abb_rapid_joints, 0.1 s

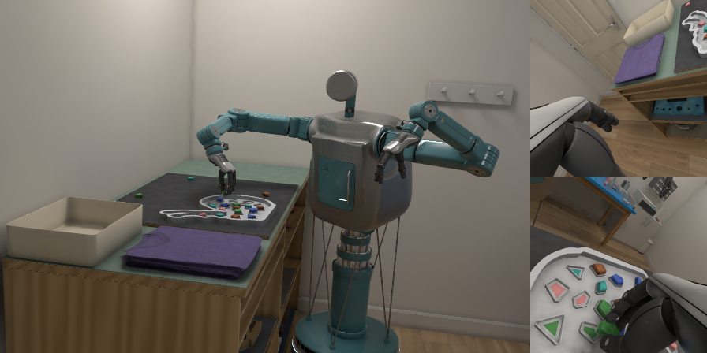R joints 108 40 -103 78 130 -63 -64, 558 -162 922, 0 0 -100, -3 100 0, 14, tips 16 31 124, 24 59 126, 7 60 126. L joints 114 104 -67 126 94 -86 23, 369 441 1080, 0 0 -100, -100 0 0, 96, tips 15 12 123, 21 -106 124, 4 -106 125. Torso joints 229. Base. Camera 1696 1480 1406, -61 -76 -21, -79 62 5
T_ROB_R: MoveAbsJ [108.2,39.8,-103.2,78.4,130.1,-63.0,-64.4], vmax, fine, tool0;
T_ROB_R: g_MoveTo 13.8;
T_ROB_R: Set_thumb [15.6,31.0,124.2];
T_ROB_R: Set_index [24.0,59.4,125.8];
T_ROB_R: Set_middle [6.6,60.1,125.8];
T_ROB_L: MoveAbsJ [113.9,103.9,-66.7,126.2,94.3,-86.2,23.3], vmax, fine, tool0;
T_ROB_L: g_MoveTo 96.0;
T_ROB_L: Set_thumb [15.2,12.0,123.1];
T_ROB_L: Set_index [21.2,-105.7,124.2];
T_ROB_L: Set_middle [4.1,-106.2,125.3];
Set_torso [228.8];
Set_base [0.0,0.0,0.0];

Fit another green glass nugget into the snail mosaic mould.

T_ROB_R: MoveAbsJ [105.5,40.0,-103.0,79.9,129.1,-60.9,-65.5], vmax, fine, tool0;
T_ROB_R: g_MoveTo 0.0;
T_ROB_R: Set_thumb [15.6,34.8,122.9];
T_ROB_R: Set_index [23.7,57.8,125.4];
T_ROB_R: Set_middle [6.4,57.5,124.9];
Set_base [0.0,0.1,0.0];
